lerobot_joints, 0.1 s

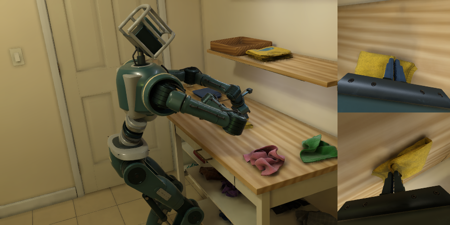R joints 61 32 -84 122 26 -77 98, 449 -24 830, 61 26 -75, 1 94 33, 4. L joints 81 -2 -97 70 49 -90 -110, 565 -18 832, 51 30 -81, -1 -94 -35, 5. Torso joints 327. Base. Camera -388 -1562 1524, 30 89 -33, 93 -35 -9
{"right_j1.pos": 61.1, "right_j2.pos": 32.0, "right_j3.pos": -84.3, "right_j4.pos": 121.8, "right_j5.pos": 25.8, "right_j6.pos": -76.8, "right_j7.pos": 97.7, "right_grip.pos": 4, "left_j1.pos": 80.8, "left_j2.pos": -2.2, "left_j3.pos": -96.9, "left_j4.pos": 69.8, "left_j5.pos": 48.6, "left_j6.pos": -90.3, "left_j7.pos": -110.3, "left_grip.pos": 4, "t1.pos": 327.0, "forward.pos": 0.0, "left.pos": 0.0, "turn_left.pos": 0.0}

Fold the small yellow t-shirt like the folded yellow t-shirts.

{"right_j1.pos": 60.9, "right_j2.pos": 31.8, "right_j3.pos": -84.4, "right_j4.pos": 121.3, "right_j5.pos": 25.6, "right_j6.pos": -76.5, "right_j7.pos": 97.7, "right_grip.pos": 0, "left_j1.pos": 80.5, "left_j2.pos": -2.9, "left_j3.pos": -97.0, "left_j4.pos": 68.9, "left_j5.pos": 48.5, "left_j6.pos": -90.1, "left_j7.pos": -110.3, "left_grip.pos": 0, "t1.pos": 327.0, "forward.pos": 0.0, "left.pos": 0.0, "turn_left.pos": 0.0}
